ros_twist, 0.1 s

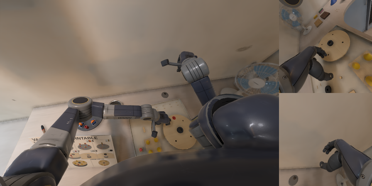R 432 -367 422, 35 -24 -91, 74 -52 42, 36, tips 15 21 124, 23 72 125, 7 72 125, -10 40 66, -22 39 59. L 218 -214 127, 0 1 -100, 19 98 1, 68, tips 15 -5 124, 23 -88 125, 6 -88 125, -10 -40 66, -21 -39 59. Base. Head -17 57. Camera 100 -23 786, 52 -16 -84, -30 -95 0

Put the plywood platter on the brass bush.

right_twist: {linear: {x: 0.000, y: 0.000, z: 0.000}, angular: {x: 0.00, y: 0.00, z: 0.00}}
right_gripper: {position: 0.036}
right_thumb: {thumb_x: 0.000, thumb_y: 0.000, thumb_z: 0.000}
right_index: {index_x: 0.000, index_y: 0.000, index_z: 0.000}
right_middle: {middle_x: 0.000, middle_y: 0.000, middle_z: 0.000}
right_ring: {ring_x: 0.000, ring_y: 0.000, ring_z: 0.000}
right_little: {little_x: 0.000, little_y: 0.000, little_z: 0.000}
left_twist: {linear: {x: -0.118, y: -0.240, z: -0.049}, angular: {x: -0.03, y: 0.01, z: 0.20}}
left_gripper: {position: 0.068}
left_thumb: {thumb_x: 0.000, thumb_y: 0.000, thumb_z: 0.000}
left_index: {index_x: 0.000, index_y: 0.000, index_z: 0.000}
left_middle: {middle_x: 0.000, middle_y: 0.000, middle_z: 0.000}
left_ring: {ring_x: 0.000, ring_y: 0.000, ring_z: 0.000}
left_little: {little_x: 0.000, little_y: 0.000, little_z: 0.000}
cmd_vel: {linear: {x: 0.000, y: 0.000}, angular: {z: 0.00}}
head: {pan: 0.00, tilt: 0.00}
